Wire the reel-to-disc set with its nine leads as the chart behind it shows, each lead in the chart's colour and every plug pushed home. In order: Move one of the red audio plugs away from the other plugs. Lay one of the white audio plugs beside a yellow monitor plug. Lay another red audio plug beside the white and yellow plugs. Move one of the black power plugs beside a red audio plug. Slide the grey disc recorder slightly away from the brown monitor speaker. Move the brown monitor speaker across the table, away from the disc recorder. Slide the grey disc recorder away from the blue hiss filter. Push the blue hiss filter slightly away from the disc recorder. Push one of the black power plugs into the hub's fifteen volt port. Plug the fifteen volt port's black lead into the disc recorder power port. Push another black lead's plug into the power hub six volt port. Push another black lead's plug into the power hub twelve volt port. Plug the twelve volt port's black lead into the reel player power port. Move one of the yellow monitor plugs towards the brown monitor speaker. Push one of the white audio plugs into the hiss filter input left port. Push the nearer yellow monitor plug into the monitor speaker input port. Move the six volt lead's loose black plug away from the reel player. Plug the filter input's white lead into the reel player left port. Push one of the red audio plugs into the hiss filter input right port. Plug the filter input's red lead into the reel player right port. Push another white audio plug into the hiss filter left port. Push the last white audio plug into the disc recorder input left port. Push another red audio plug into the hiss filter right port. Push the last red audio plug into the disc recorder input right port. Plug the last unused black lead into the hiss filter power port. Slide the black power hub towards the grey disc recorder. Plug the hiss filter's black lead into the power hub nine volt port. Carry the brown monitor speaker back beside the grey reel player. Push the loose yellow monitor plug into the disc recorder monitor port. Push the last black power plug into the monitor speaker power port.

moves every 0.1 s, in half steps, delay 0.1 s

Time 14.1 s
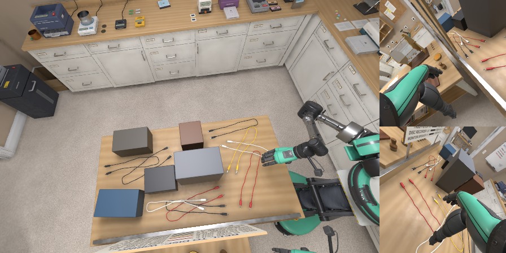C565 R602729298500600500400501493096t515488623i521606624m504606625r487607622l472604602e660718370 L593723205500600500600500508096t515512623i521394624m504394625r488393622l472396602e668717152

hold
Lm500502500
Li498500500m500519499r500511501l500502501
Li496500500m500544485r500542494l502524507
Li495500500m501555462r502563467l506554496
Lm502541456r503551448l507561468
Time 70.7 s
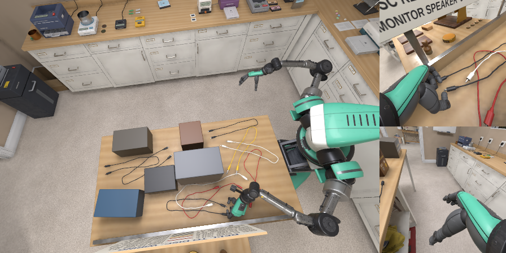C565 R593753442478588457411500546096t515488623i521606624m504606625r487607622l472604602e709729457 L540772245461591511521498598014t517474607i517432608m507457574r490459566l478461559e642735229

L498504501498498501500
hold
hold
L494502507499500498500e496494506
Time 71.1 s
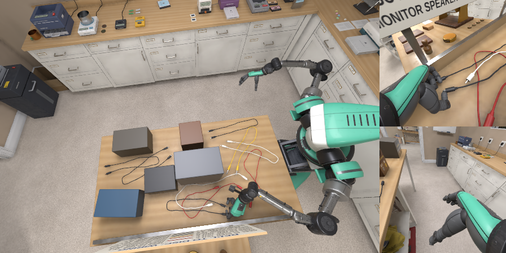C565 R593753442478588457411500546096t515488623i521606624m504606625r487607622l472604602e709729457 L539772245460591509520498598014t517474607i517432608m507457574r490459566l478461559e641735230

L489506516e485492515
L484512524500502496500
L484516524499502494500
L488516516
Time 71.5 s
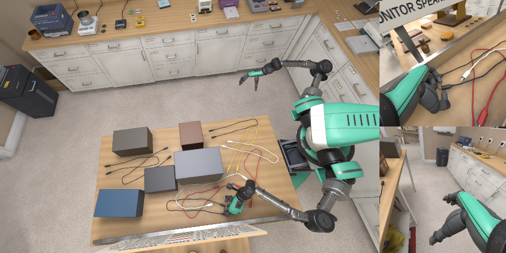C565 R593753442478588457411500546096t515488623i521606624m504606625r487607622l472604602e709729457 L537774249463592510520498598014t517474607i517432608m507457574r490459566l478461559e639734232

L493512505
L498510496
L500512489
L500514489
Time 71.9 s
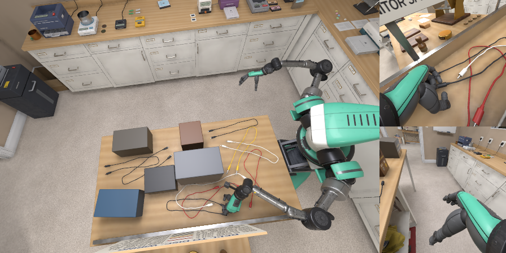C565 R593753442478588457411500546096t515488623i521606624m504606625r487607622l472604602e709729457 L536776249463593509521498598014t517474607i517432608m507457574r490459566l478461559e637735234

L498512490
L498512495
L498514496
hold
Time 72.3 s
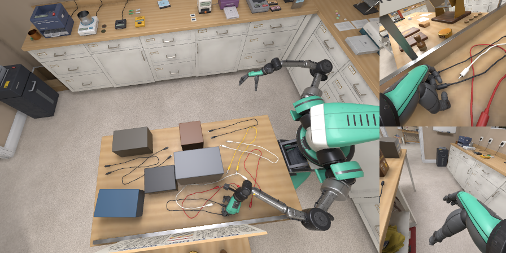C565 R593753442478588457411500546096t515488623i521606624m504606625r487607622l472604602e709729457 L535779247463593509521499598014t517474607i517433607m507457574r490459566l478461559e637737234

L500510500
hold
Lm499499501
hold
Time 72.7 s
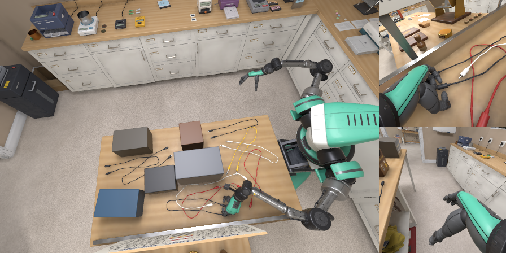C565 R593753442478588457411500546096t515488623i521606624m504606625r487607622l472604602e709729457 L535779247463593509521499598014t517474606i517433607m507457574r490459566l478461559e637737234

hold
hold
L500504500t500497500i500502501
L500500500t500495500i500504501
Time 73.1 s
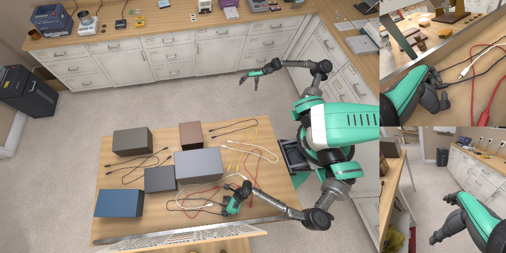C565 R593753442478588457411500546096t515488623i521606624m504606625r487607622l472604602e709729457 L535779247463593509521499598014t517474606i517433607m506456575r490459566l478461559e637737234

L500500500
Lt500497500i500505500
Li501505500
Lt500499500i501505500
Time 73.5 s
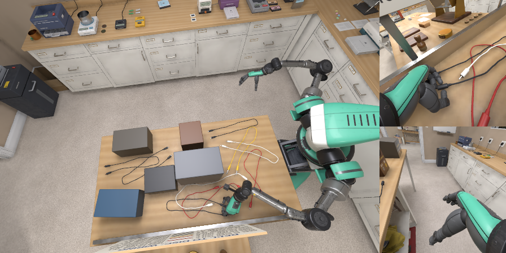C565 R593753442478588457411500546096t515488623i521606624m504606625r487607622l472604602e709729457 L535779247464593509521498598007t517469606i518437608m506456575r490459566l478461559e637737234

Lt500498500i500505500
Lt500497500i500505500
L500498500t500497500i500505500
L500494500t500499498i500503498m500500499
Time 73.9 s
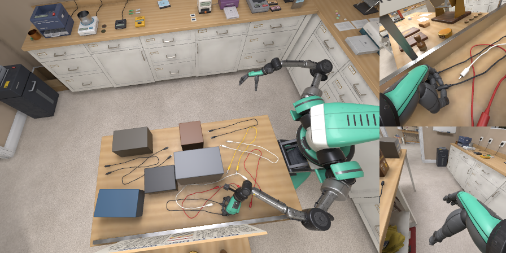C565 R593753442478588457411500546096t515488623i521606624m504606625r487607622l472604602e709729457 L535779247464593509521498598003t517467607i518441608m506456575r490459566l478461559e637737234

L500490500t501492495i502509494m501500497r500500498l501499499
L500486500t502488493i503511492r500500497l501499497
L500486500t501493497i501506497m500500497
L500490500t501493497i500507497m500500497r500500497l501500497
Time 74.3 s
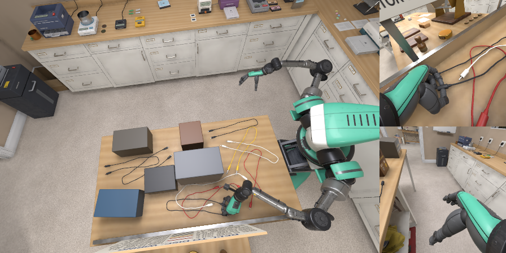C565 R593753442478588457411500546096t515488623i521606624m504606625r487607622l472604602e709729457 L535777247464593509521498598001t518465606i521443607m507456572r490459564l479460557e637736234

Lm500500497r500500497
Lm500500497l500500498
Lm500500497r500500497l500500498
hold
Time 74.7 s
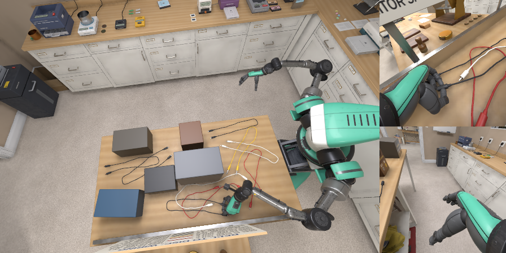C565 R593753442478588457411500546096t515488623i521606624m504606625r487607622l472604602e709729457 L535776247464593509521498598001t518465606i519443607m506456568r490460561l479460554e637736234

L503498501m500500497r500499497l500499498
L511498506
L523496514m500500497
L539494520500502500500m500499498r499499498l500499499e519490483
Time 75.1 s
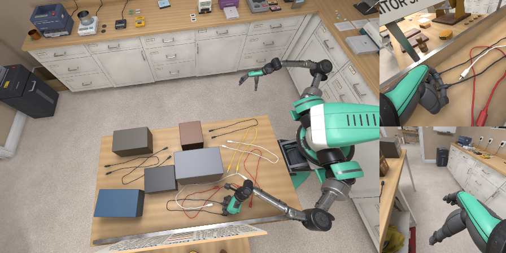C565 R593753442478588457411500546096t515488623i521606624m504606625r487607622l472604602e709729457 L537776248464593509521498598001t518465606i519443607m506456565r490459558l479460552e637736234

L548494525500506500500
L544494525500516500500
L529498520499524498500t501491495i502509495r500499499
L515498515499532498500t501489494i502511494
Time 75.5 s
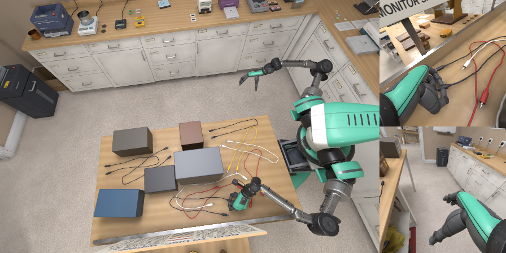C565 R593753442478588457411500546096t515488623i521606624m504606625r487607622l472604602e709729457 L545775253464593512528499596001t518465606i519443607m506455563r490458556l478459551e642735229

L510500513501536497500t500493497i501507497m500500499l500499499
L509502511501536497500
L509500511499536498500
L507500512500538500500
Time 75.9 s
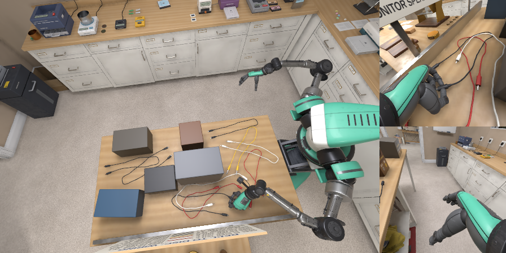C565 R593753442478588457411500546096t515488623i521606624m504606625r487607622l472604602e709729457 L547776256470593520551498586001t518465606i518443608m507455562r490457556l478458550e648736225

L507500512500538500500
L509502511499538498500e522500486
L507502512499536498500
L507502510500532500500t501492496i502508495m500500501
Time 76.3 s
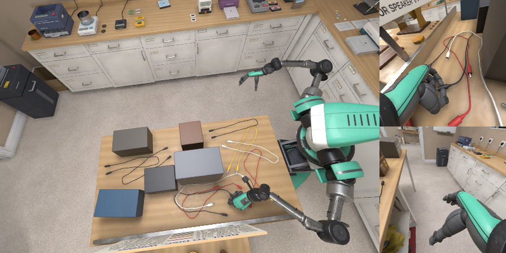C565 R593753442478588457411500546096t515488623i521606624m504606625r487607622l472604602e709729457 L549776259478594527574498567001t518465606i518443608m507455562r490457556l478458550e653737221

L506504508500528500500t501493497i502507496
L504510505500518500500
L503516503500510500500
L501516502
